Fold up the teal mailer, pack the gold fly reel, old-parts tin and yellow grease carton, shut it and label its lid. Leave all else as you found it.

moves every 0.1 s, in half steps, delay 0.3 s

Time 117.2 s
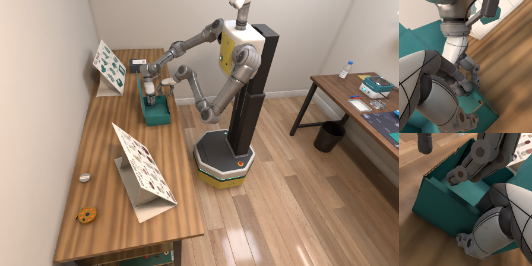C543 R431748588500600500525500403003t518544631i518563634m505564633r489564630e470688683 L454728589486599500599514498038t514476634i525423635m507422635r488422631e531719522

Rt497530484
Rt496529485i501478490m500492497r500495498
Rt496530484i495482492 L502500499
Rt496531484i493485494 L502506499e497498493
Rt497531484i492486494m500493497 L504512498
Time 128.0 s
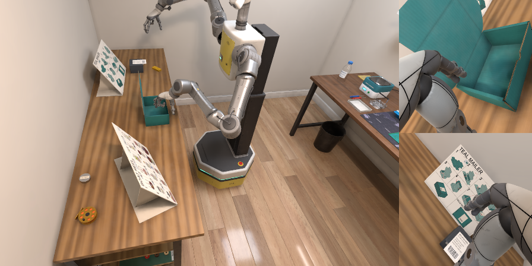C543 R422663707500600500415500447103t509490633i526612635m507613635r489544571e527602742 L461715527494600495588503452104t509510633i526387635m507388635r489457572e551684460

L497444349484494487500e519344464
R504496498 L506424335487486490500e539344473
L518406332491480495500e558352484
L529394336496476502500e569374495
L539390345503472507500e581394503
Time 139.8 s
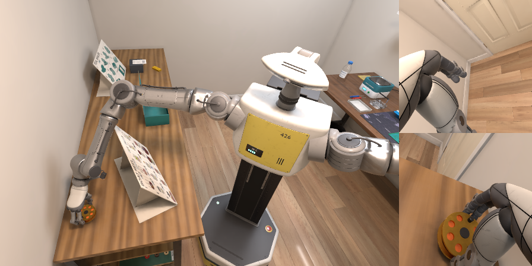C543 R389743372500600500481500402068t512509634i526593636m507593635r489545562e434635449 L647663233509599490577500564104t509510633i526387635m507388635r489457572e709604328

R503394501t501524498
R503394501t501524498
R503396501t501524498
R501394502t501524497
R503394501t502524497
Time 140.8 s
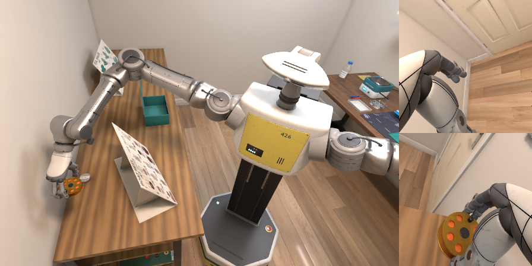C543 R390689373500600500481500402068t512509634i526593636m507593635r489546560e441610465 L647663233509599490577500564104t509510633i526387635m507388635r489457572e709604328

R564434527t502524497
R572454531t502524497
R551476522t502524497
Rt502524498
Rt502524498
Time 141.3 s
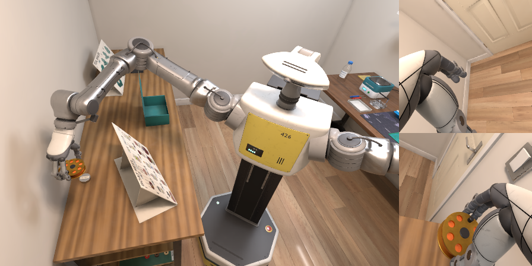C543 R400666377500600500481500402068t512509634i526593636m507593635r489546560e448603476 L647663233509599490577500564104t509510633i526387635m507388635r489457572e709604328

Rt502524498
R501498502t502524498
Rt502524497
Rt502524497
R503496503t502524497
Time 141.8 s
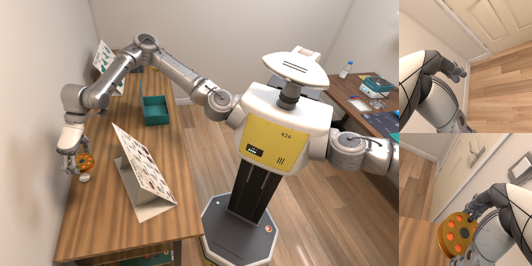C543 R406663379500600500481500402068t512509634i526593636m507593635r489546560e451601481 L646663233509599490577500564104t509510633i526387635m507388635r489457572e709604328

Rt502524498
Rt502524498
Rt502524498
Rt502524498
Rt502524498 B500500499
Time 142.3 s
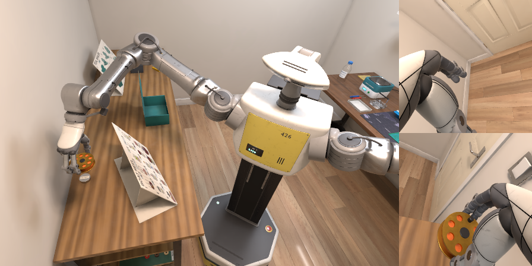C543 R406663380500600500481500402068t512509634i526593636m507593635r489546560e451601481 L647663233509599490577500564104t509510633i526387635m507388635r489457572e709604328

Rt502524497 B500499494
Rt502524497 B500497487
R499498503t502524497 B499496481
Rt502524498 B499494475
Rt502524498 B499493468
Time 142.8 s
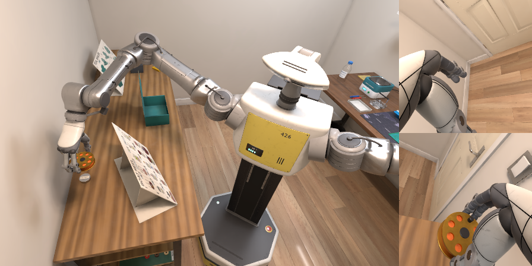C543 R406662382500600500480500402068t512509634i526593636m507593635r489546560e452601482 L644663233509599490577500563104t509510633i526387635m507388635r489457572e708604327

Rt502524498 B498492461
Rt502524498 B498491455
Rt502524498 B498489450
Rt502524497 B498488445
Rt502524497 B497487440
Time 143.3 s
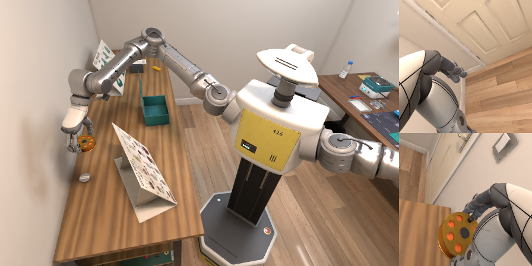C543 R399663407500600500469500405068t512509634i526593636m507593635r489546560e456601499 L618663230507599489584500554104t509510633i526387635m507388635r489457572e694604317

Rt502524497 B497486436
Rt502524498 B497485431
Rt502524498 B497485428
Rt502524498 B496484425
Rt502524498 B496483422
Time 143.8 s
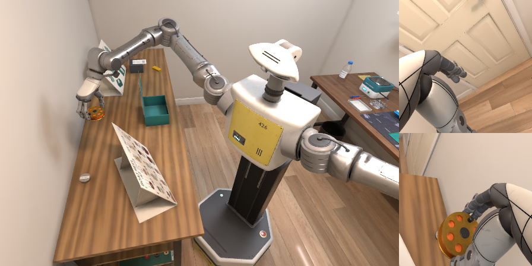C543 R394663455500600500448500415068t512509634i526593636m507593635r489546560e470601531 L568663234505599487594500534104t509510633i526387635m507388635r489457572e664604302

Rt502524497 B496483419
Rt502524497 B496483418
Rt502524498 B496483417
Rt502524498 B496482416
Rt502524498 B496482416
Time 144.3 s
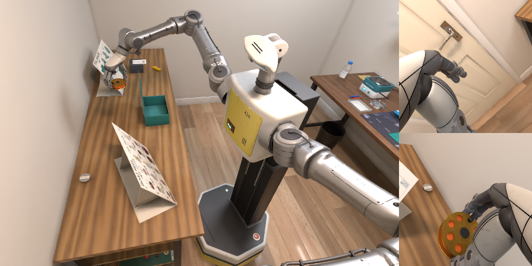C543 R405663518500600500425500434068t512509634i526593636m507593635r489546560e499601568 L507663256501599486600500504104t509510633i526387635m507388635r489457572e619604293

Rt502524498 B496482417
Rt502524497 B496483418
Rt502524497 B496483418
Rt502524497 B496483421
Rt502524498 B496483423
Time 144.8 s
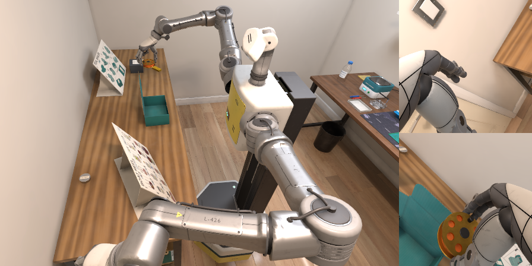C543 R437663579500600500408500460068t512509634i526593636m507593635r489546560e542601596 L451663298497599487596500473104t509510633i526387635m507388635r489457572e569604298

Rt502524498 B496484427
Rt502524498 B497486430
Rt502524498 B497486434
Rt502524498 B497487438
Rt502524497 B497488444
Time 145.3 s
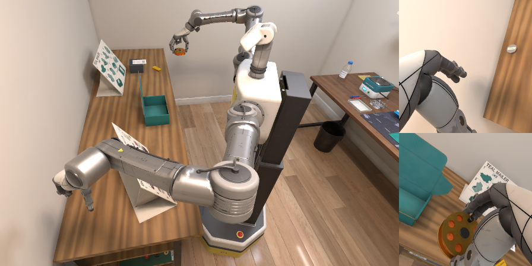C543 R482663624500600500401500489068t512509634i526593636m507593635r489546560e588601610 L414663351493599488584500446104t509510633i526387635m507388635r489457572e526604317

Rt502524497 B498489449
Rt502524497 B498490454
Rt502524498 B498492460
Rt502524498 B499493466
Rt502524498 B499494472
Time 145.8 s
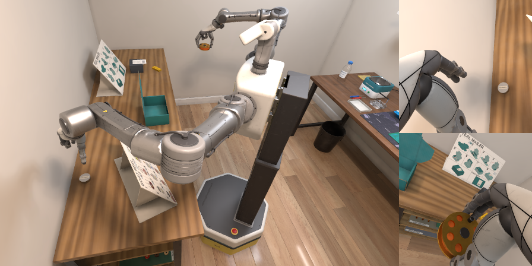C543 R523663647500600500401500511068t512509634i526593636m507593635r489546560e625601611 L397663396490599490570500429104t509510633i526387635m507388635r489457572e498604340

Rt502524498 B499495478
Rt502524498 B499497485
Rt502524497 B500498492
Rt502524497
Rt502524497
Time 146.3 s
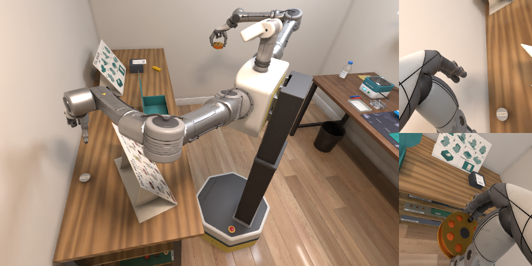C543 R545663656500600500402500522068t512509634i526593636m507593635r489546560e644601608 L392663420489599491562500422104t509510633i526387635m507388635r489457572e485604354

Rt502524498
Rt502524498
Rt502524498
Rt502524498
Rt502524498
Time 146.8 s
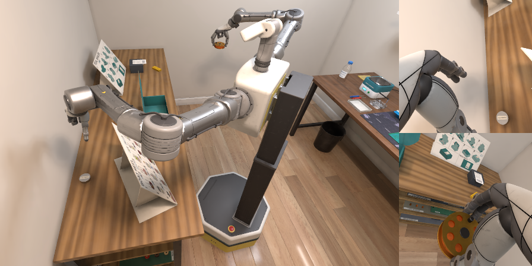C543 R547663656500600500403500522068t512509634i526593636m507593635r489546560e646601607 L392663421489599491561500421104t509510633i526387635m507388635r489457572e484604356

Rt502524497
Rt502524497
Rt502524498
Rt502524498 L483504501t501494501i500505501m500503500
Rt502524498 L445516504500502500500t501490501i500508501m500507500
Rt502524498 L418532506500504500500t502489501i500510500m500510500
Rt502524497 L414548508t502489500i500510500m500510500
Rt502524497 L429562506499502503500t502491500i500510500m500510500
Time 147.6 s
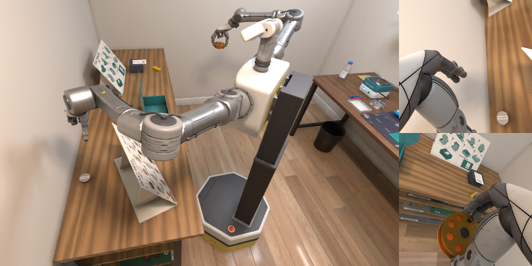C543 R547663656500600500403500522068t512509634i526593636m507593635r489546560e646601607 L390663421489599492561500421104t509509633i526389635m507388635r489457572e483604357

Rt502524498 L453576502499502503500t501496500i500504500m500505500
Rt502524498 L473586498501502502500t500497500i500503500m500505500
Rt502524498 L484592498t500497500i499500500m500501500e471528525
Rt502524498 L491596499t500488500i500504500m500505500r500499498
Rt502524497 L496596500t500499500i500502500m500502500r500499500
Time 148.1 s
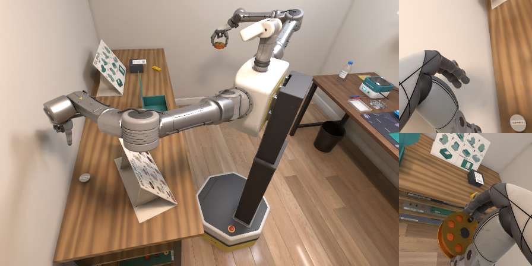C543 R546663656500600500403500522068t512509634i526593636m507593635r489546560e646601607 L371678424490599492559499419073t511493634i526405636m507403635r489457572e467611368

Rt502524497 L502598499t500503500
Rt503524497 L504596498r500501501
Rt502524498 L504594498
Rt502524498 L501594497
Rt502524498 L501576497e483538522
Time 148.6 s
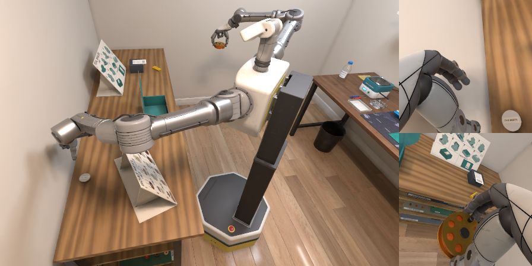C543 R547663656500600500403500522068t512509634i526593636m507593635r489546560e646601607 L368704424489599492559500419066t512489634i525407636m507407635r489456571e460620373

Rt503524498 L502538499
Rt503524498
Rt503524498
Rt503524498
Rt503524497
